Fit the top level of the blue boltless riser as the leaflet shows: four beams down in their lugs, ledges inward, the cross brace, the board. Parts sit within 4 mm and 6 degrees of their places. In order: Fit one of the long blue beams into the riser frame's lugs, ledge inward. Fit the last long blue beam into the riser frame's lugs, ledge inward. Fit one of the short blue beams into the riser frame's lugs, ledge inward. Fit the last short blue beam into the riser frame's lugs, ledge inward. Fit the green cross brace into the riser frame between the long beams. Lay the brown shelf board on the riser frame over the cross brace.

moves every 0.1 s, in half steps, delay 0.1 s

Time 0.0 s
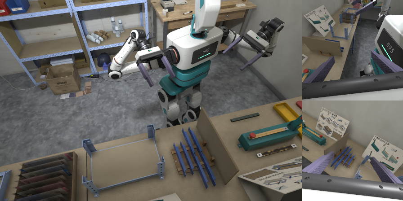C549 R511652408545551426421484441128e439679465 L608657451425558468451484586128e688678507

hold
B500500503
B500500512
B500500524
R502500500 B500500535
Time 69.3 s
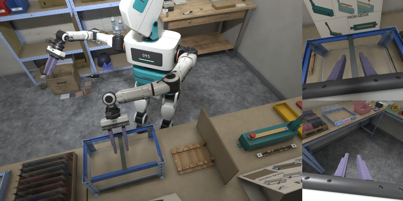C549 R324688473455564437419500558028e388677574 L458707345515577437403500477046e520653406

L579470514
L605476511
L618480509500498500500
L622484510
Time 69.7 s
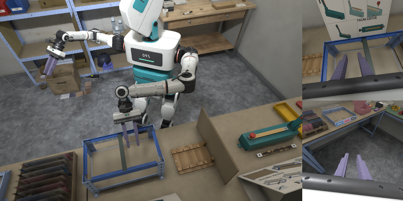C549 R324688473455564437418500558028e388677574 L476700348514576437403499477035e537648401

L624484510500498498500
L624484508498498498500
L622484508
L624486508498498498500e615498529
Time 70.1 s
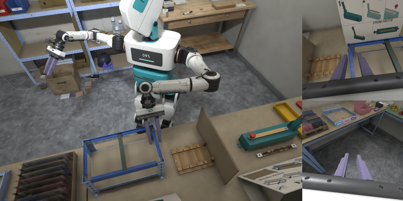C549 R324688473455564437418500558028e388677574 L503696350514575435403499477035e564647401

L624486508498498498500e614500539
L624484508496498497500
L624484508496498497500
L622484508494498497500
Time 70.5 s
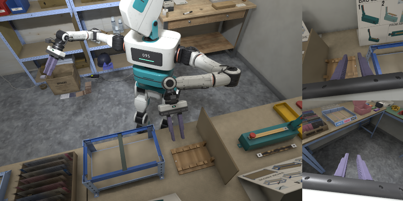C549 R324688473455564437418500558028e388677575 L530693352515573433403499476035e590648409

L622484510490500497500
L622482512487500494500
L618482511489498494500
L610486510492498497500
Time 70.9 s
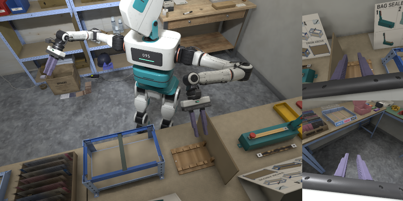C549 R324688473455564437418500558028e388677575 L557689354517567428403499477035e613655426

L596490510496500497500
L572492508
L546496505
L520498501498498500500
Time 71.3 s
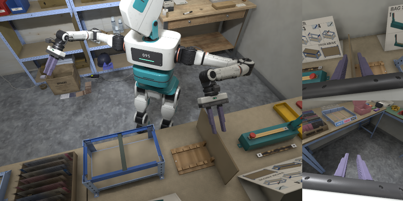C549 R324688473455564437419500558028e388677575 L575687356518565426403500477035e624662444

hold
hold
L500522500
L500544500
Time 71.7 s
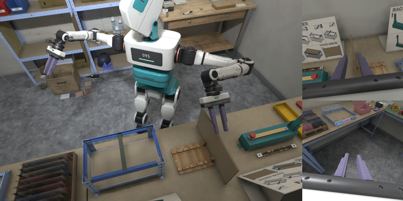C549 R324688473455564437419500558028e388677575 L577687356518564425403500476035e625663446

L500552500500502500500
L500552500
L500548500
L500540500
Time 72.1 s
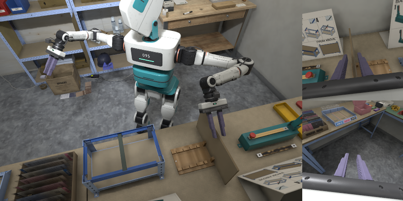C549 R324688473455564437419500558028e388677575 L577699356518564425403500477035e626664448

L500524502
hold
hold
L500500500502500500465
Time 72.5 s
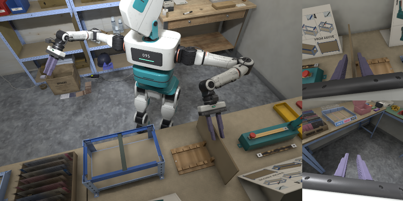C549 R324688473455564437419500558028e388677575 L577703356518564425403500477035e627665449

hold
hold
hold
hold
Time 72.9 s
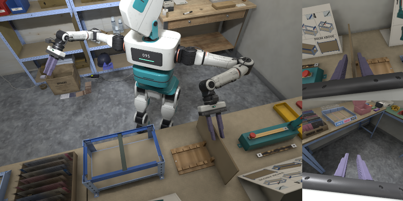C549 R324688473455564437419500558028e388677575 L577703356518565426403500477029e627665449

hold
hold
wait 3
L500480500
L498460498
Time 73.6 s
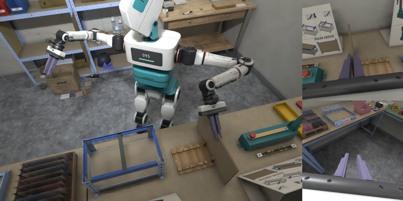C549 R324688473455564437419500558028e388677575 L577703356518565426403500477008e627665449

L486444496499508496500
L466440495497516492500
L433430490498530488500
L401422484496546485500
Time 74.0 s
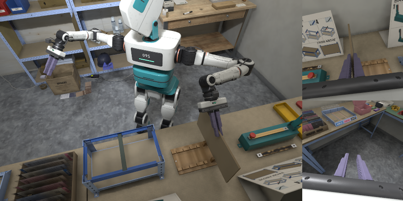C549 R324688473455564438419499558028e388677574 L575694356519565427403504478008e625663444

L395422483496548485500
L396430481496542483500e467462447
L392436480494544483500e459456448
L390434480493546481500e460456454
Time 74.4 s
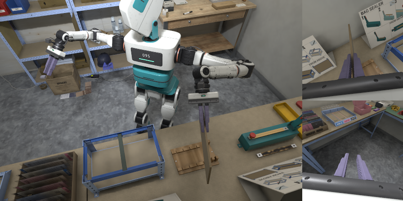C549 R324688473455564438419499558028e388677575 L553678352501564423402516512008e618656433

L387442484492548483500
L383446483490548482500
L379456484488548482500
L376466488488548484500
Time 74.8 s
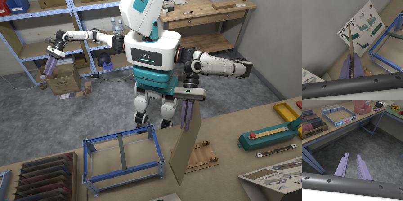C549 R324688473455564438419499558028e388677574 L527665348481561423416530545008e608647422

L376474492490546486500e447474464
L376482494490544488500e442474465
L373490496488542488500e438482465
L375500498487540490500e432490464
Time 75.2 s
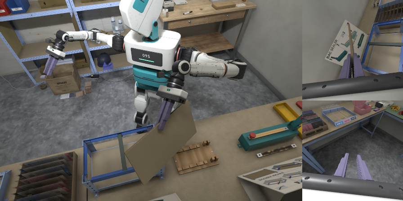C549 R324688473455564438419499558028e388677574 L500660346461559429441542568008e595641414

L375508500489536490500e428494465
L378512503491534493500e426496469
L386518506491532495500e429502474
L398520505491528495500e434506478
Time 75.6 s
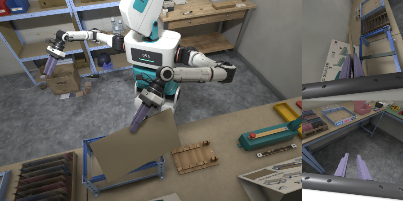C549 R324688473455564438419499558028e388677574 L472661346445557439466551579008e579640406

L424518505491522495500
L453516503492516497500
L480510501496508499500
L496502501
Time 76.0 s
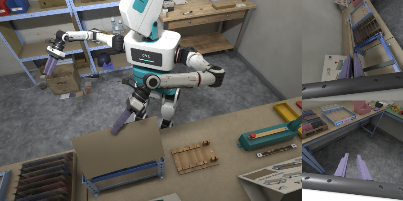C549 R324688473455564438419500558028e388677574 L454666347437556447482557580008e568642402

hold
hold
hold
hold
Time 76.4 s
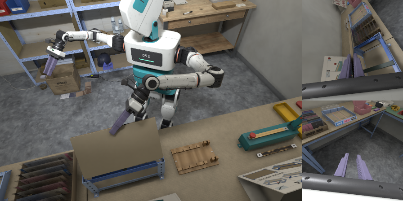C549 R324688473455564437419500558028e388677574 L453666347436556447483557581008e567642402

L502498500
hold
L502498500
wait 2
L500508500496500499500
L500518500
L500520500
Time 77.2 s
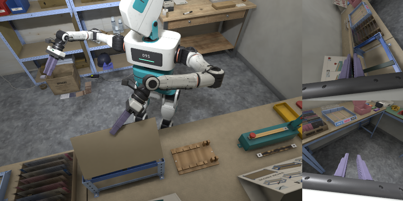C549 R324688473455564437419500558028e388677574 L453667347436556447483557580008e568642402

L500512500
L492504499
L486500498
L494504497497500504500
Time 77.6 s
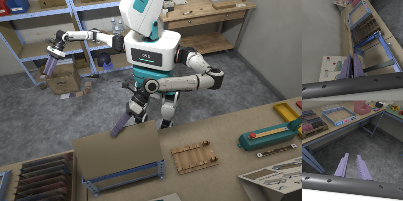C549 R324688473455564437419500558028e388677574 L452671347436556446483558580008e567644402

L506510499497502508500
L510510497
L509506493
hold
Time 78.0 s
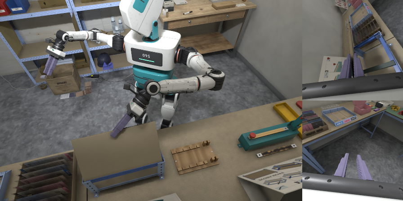C549 R324688473455564437419500558028e388677574 L453672346434552446481558579008e569646402

L505504495498500500500
hold
hold
L500500500
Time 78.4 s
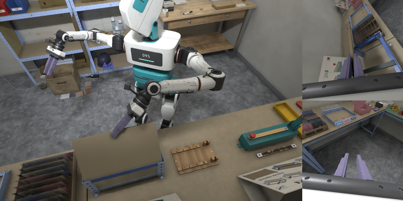C549 R324688473455564437419500558028e388677575 L453672346434552446481558579008e570646402

hold
hold
hold
L500498500
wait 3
L500498500498500500526
L500500500500500500500
hold
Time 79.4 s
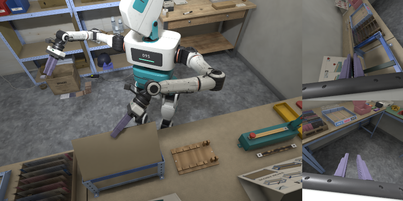C549 R324688473455564437419500558028e388677574 L453672346434552446481558579008e570646402

hold
hold
L499502510
L497500524
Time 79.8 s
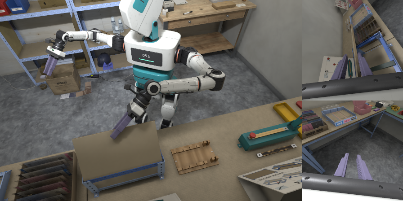C549 R324688473455564437419500558028e388677574 L453672346434552446481558579034e570646402

L495508538
L491524549
L489544549
L490554539
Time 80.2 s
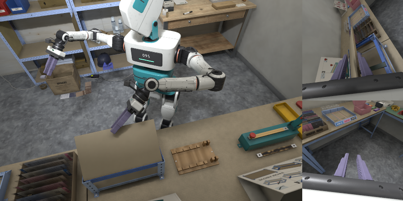C549 R324688473455564437419500558028e388677574 L451676356434552446481558579034e570647402

L491560533
L494560529
L495562523e495526495
L495564518e497528495
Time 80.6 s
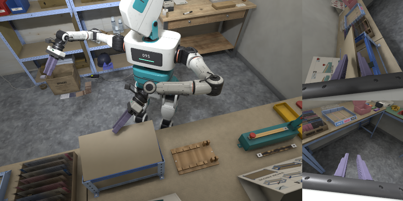C549 R324688473455564437419500558028e388677574 L450689363434552446481558579034e569653400

L496558514e497530495
L499546508e496524497
L499528508
L499510508
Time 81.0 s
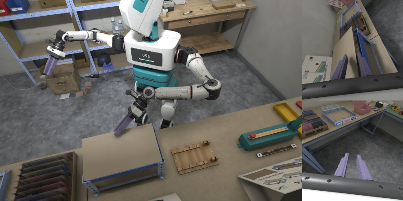C549 R324688473455564438419500558028e388677575 L449701365434552446481558579034e568659399

L499500508
L499500506
L497502506
L497502506
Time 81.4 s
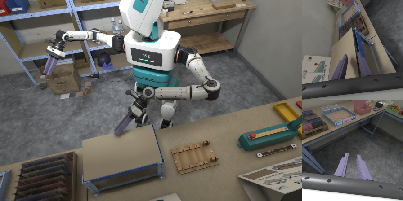C549 R324688473455564437419500558028e388677574 L449701367434552446481558579034e568660399

L498502512
L497502520
L496502516
hold
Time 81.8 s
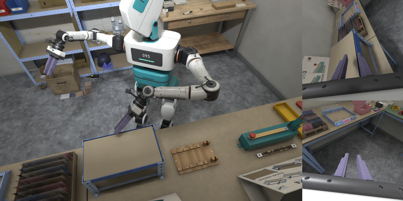C549 R324688473455564437419500558028e388677574 L448702370434552446481558579034e567660399

L500500502
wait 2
L499494508
L495488523
L491472537
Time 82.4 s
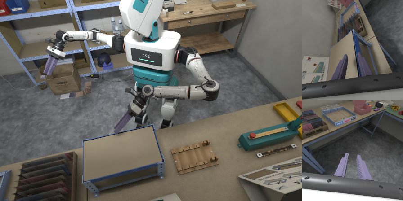C549 R324688473455564437419500558028e388677574 L448701371434552446481558579034e567660399

L489452545
L487440547e480458501
L489438545
L490448539
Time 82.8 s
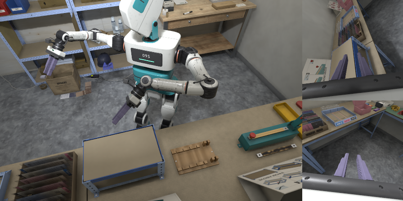C549 R324688473455564437419500558028e388677574 L446692380434552446481558579034e563654399

L492462529
L495476520
hold
L500498500
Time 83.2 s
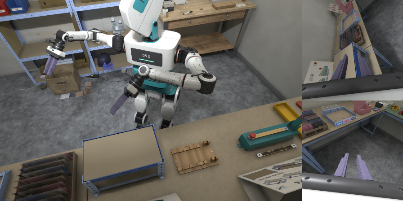C549 R324688473455564437419500558028e388677574 L444683387434552446481558579034e560649400

hold
hold
hold
hold
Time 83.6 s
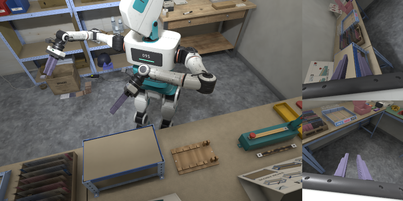C549 R324688473455564437419500558028e388677574 L444682387434552446481558579034e560648400

hold
hold
hold
hold
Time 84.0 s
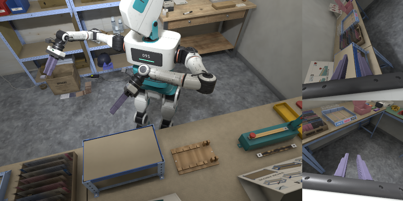C549 R324688473455564437419500558028e388677574 L444682387434552446481558579034e560649400

done
